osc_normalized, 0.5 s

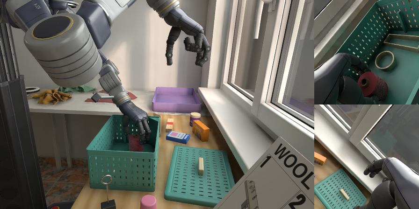R 510 -231 349, 0 0 -100, 100 0 0, 72, tips 15 3 124, 24 88 126, 6 92 125, -10 40 66, -21 39 60. L 373 -127 55, 7 -7 -99, -74 66 -10, 48, tips 15 -13 124, 24 -76 125, 7 -77 125, -10 -43 56, -22 -42 51. Base. Camera 339 -794 403, 16 94 -30, 99 -16 2

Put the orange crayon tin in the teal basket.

[0.000, 0.000, 0.000, 0.000, 0.000, 0.000, -0.05, 0.000, 0.029, 0.000, -0.001, -0.036, 0.000, 0.005, -0.049, 0.000, 0.000, 0.000, 0.000, 0.000, 0.000, 0.000, 0.000, -0.001, 0.071, 0.000, 0.000, 0.000, -0.60, 0.000, 0.067, 0.000, 0.000, -0.092, 0.000, 0.000, -0.091, 0.000, -0.001, 0.009, 0.047, 0.004, 0.014, 0.036, 0.000, 0.000, 0.000]
